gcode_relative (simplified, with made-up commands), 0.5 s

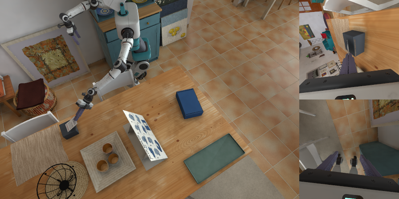R 552 -3 205, -14 1 -99, -1 -100 -1, 90. L 535 838 131, 62 62 -48, -46 -20 -86, 0. Base. Camera 3 1488 1429, -5 -50 -86, -99 12 -1

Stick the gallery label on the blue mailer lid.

T2 G91 G1 X-16.4 Y-93.0 Z43.3 A-1.2 B2.2 C-3.0 S0.0
M100 (base) -0.3 -0.2 0.0
